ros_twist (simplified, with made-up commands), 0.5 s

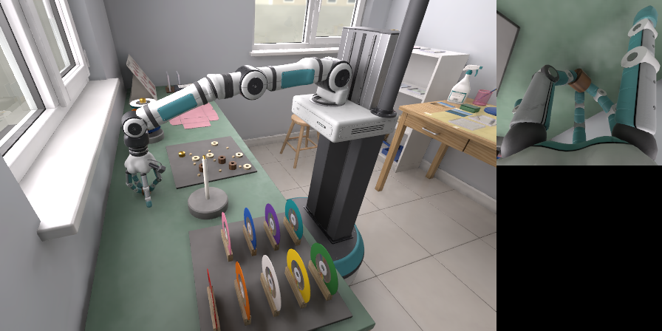R 826 45 29, 6 -1 -100, 98 -20 6, 24, tips 0 -20 146, 103 -34 138, 10 16 146, -12 17 146, -106 -34 135. Base. Camera 720 864 606, -29 -79 -54, -94 33 2

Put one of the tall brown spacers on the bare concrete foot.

twist: {linear: {x: -0.003, y: 0.000, z: 0.035}, angular: {x: -0.05, y: -0.18, z: 0.00}}
gripper: {position: 0.008}
thumb: {thumb_x: 0.000, thumb_y: 0.000, thumb_z: 0.000}
index: {index_x: -0.010, index_y: 0.005, index_z: 0.007}
middle: {middle_x: 0.000, middle_y: 0.000, middle_z: 0.000}
ring: {ring_x: 0.000, ring_y: 0.000, ring_z: 0.000}
little: {little_x: 0.019, little_y: 0.006, little_z: 0.011}
cmd_vel: {linear: {x: 0.000, y: 0.000}, angular: {z: 0.000}}
